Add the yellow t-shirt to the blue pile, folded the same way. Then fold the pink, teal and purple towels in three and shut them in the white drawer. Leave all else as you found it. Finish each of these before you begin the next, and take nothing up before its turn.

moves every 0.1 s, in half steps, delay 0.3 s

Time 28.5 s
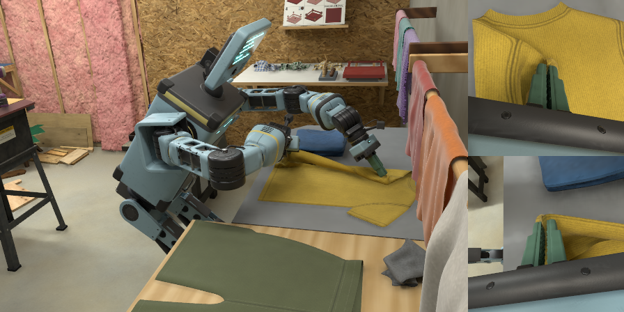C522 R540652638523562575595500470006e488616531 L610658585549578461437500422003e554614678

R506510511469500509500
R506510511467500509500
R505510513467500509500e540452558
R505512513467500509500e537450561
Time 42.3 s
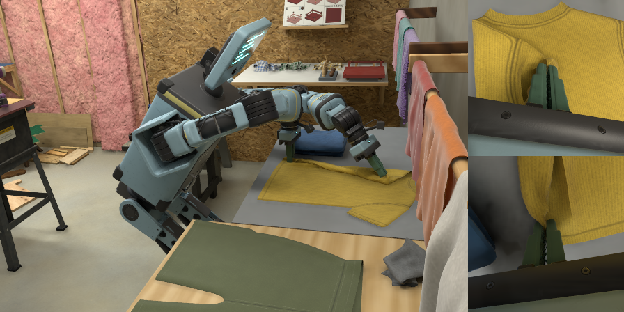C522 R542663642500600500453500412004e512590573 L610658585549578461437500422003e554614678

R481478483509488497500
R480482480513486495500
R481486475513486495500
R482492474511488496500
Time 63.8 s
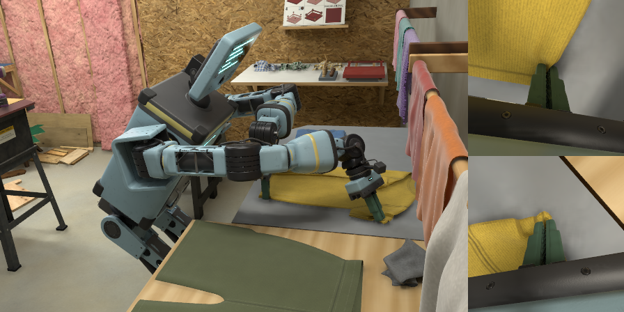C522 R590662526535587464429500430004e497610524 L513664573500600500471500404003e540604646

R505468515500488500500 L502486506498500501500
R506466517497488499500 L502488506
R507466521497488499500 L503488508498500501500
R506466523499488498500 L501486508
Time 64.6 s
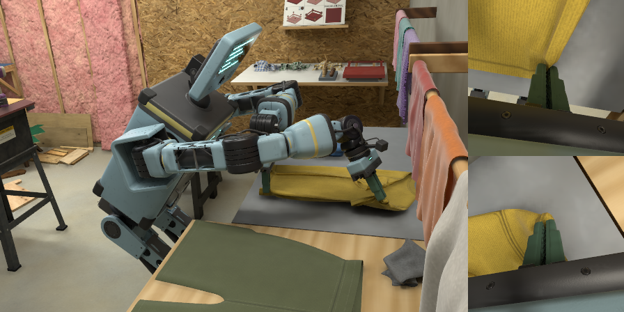C522 R593647534542586470442500418003e497604525 L514659576500600498472498404003e542602650

R511468537499484498500 L504488511498500501500
R512470540499484498500 L502488512498500501500
R513472542499484498500 L503488514
R513476544499484498500 L505490515496500501500
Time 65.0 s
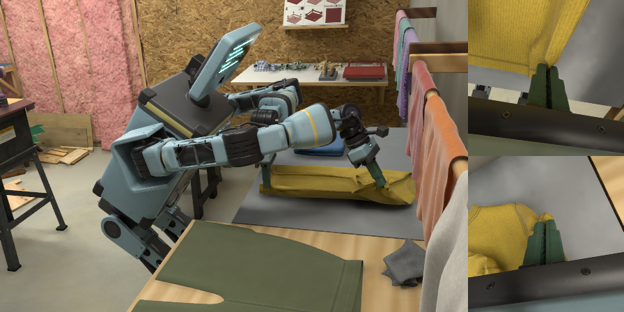C522 R595640541546585475452500412003e498601528 L515656578499600496472496404003e543601653

R514478546499484498500 L505492515
R515484550499484498500e509490526 L505494515
R514488550499482496500e508488523 L504494518498500501500
R514492552499482496500 L504496518
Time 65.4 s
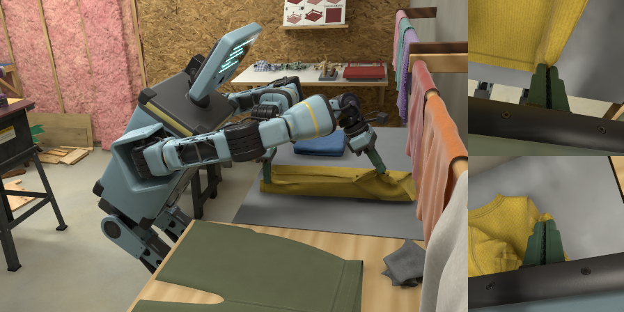C522 R598634550550585480463500407003e500599533 L516654582499600494472494404003e545600657

R514500552499482498500 L506500517498500501500
R516504552501482497500 L506500517498500501500
R515508550501484497500 L504502518496500501500
R515510550499484498500 L503502516e505496521
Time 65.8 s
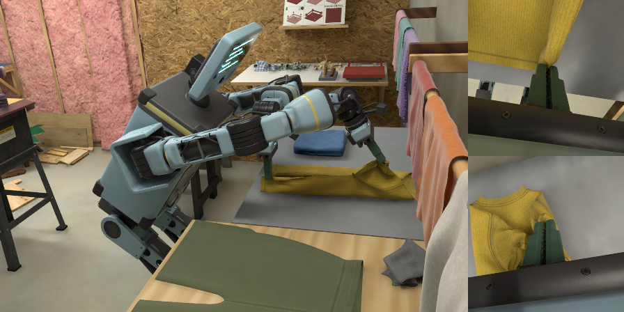C522 R601632560553583485474500404003e502598539 L517653585498600493472493404003e546600661

R515514548499484498500 L505504515498500501500
R512520547501484497500 L505506515498500501500
R513526542501484497500 L505510513
R511526538499484498500 L505510513498500501500
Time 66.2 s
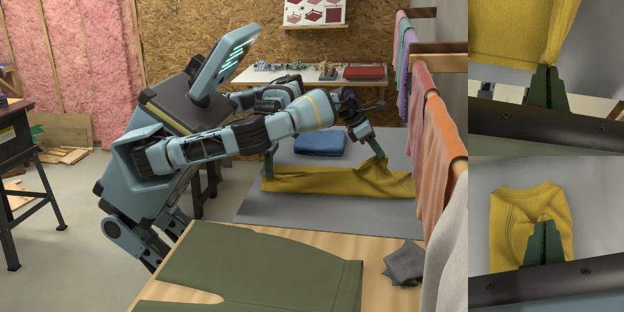C522 R604634571556583492486500401003e505601544 L518653588498600491472491405003e548600666

R511528537499486498500 L504508511496500501500
R508530535501488497500 L504508511
R509532531501488497500 L501510510
R507534527499486498500e505514509 L503512508498500501500
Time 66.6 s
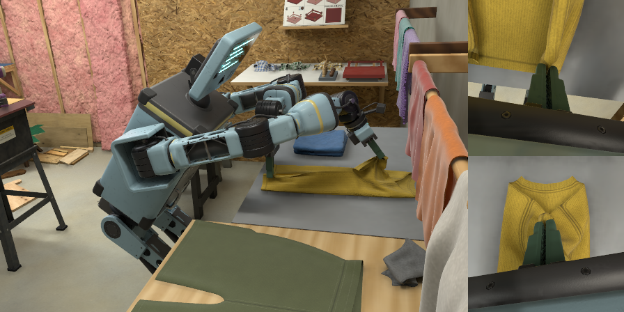C522 R607640580557582499497500400003e507605548 L519655592497599490472490405003e549601669

R507532525499488498500 L503512508
R505532521501488497500 L501510508498500501500
R504532518502490499500 L502510506498500501500
R505530515500492500500 L502510506
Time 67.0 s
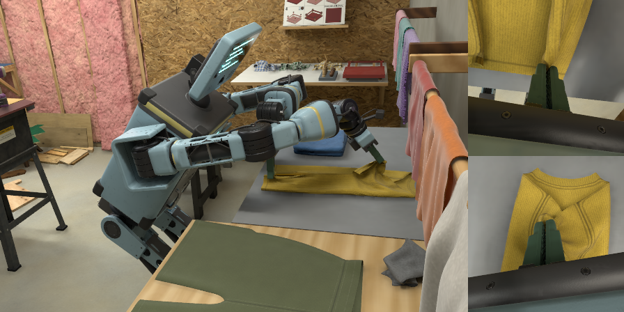C522 R609647587559581504507500400003e508608550 L519657593497599488472488405003e550603672

R503528516500492500500 L501510504
R503526514499492498500 L501510504498500501500
R503524509499492498500 L501510504
R503524508500494500500 L501508504
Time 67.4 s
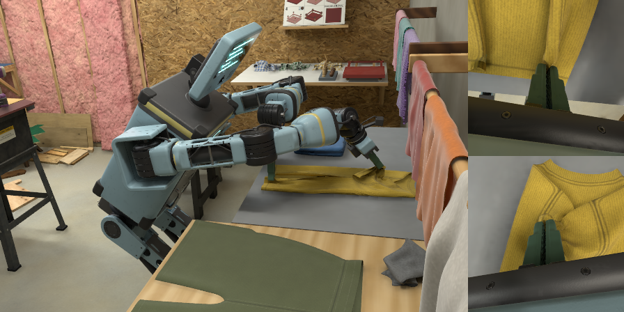C522 R610654590558581508513500401003e509613551 L520659595497599488472487405003e551605673

R501514504502496499500
hold
hold
hold
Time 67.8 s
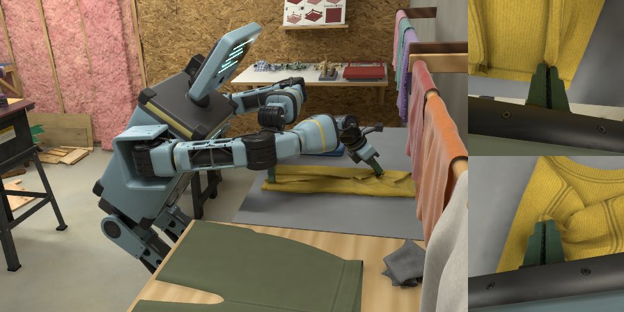C522 R610658593559580511518500402003e510616551 L520661596496599487472486405003e551606674

R501500502500500500510 L500500500502500499510
R500498500 L500500500506500498508
R500498500 L502500499509500497500
R500498500500500500508 L502500499509502497508
